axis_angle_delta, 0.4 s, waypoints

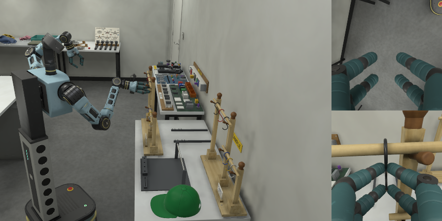R 603 -276 369, 75 -64 -17, -65 -76 -1, 0, tips 19 -9 131, 19 7 131, -19 7 131, -19 -8 131. L 373 270 453, 34 -8 -94, -92 21 -34, 25, tips 18 21 131, 19 -21 131, -19 -21 131, -19 20 131. Base. Camera -606 -1681 1060, 64 65 -42, 73 -69 5

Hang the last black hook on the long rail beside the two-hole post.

right position: -1.1 0.8 0.0; gripper: 1.8; thumb: 0.0 -1.1 0.0; index: 0.0 1.3 0.0; middle: 0.0 1.3 0.0; ring: 0.0 -1.3 0.0
left position: 0.0 0.0 0.0; gripper: 2.6; thumb: 0.0 0.0 0.0; index: 0.0 0.0 0.0; middle: 0.0 0.0 0.0; ring: 0.0 0.0 0.0
base: 0.0 0.0 0.0
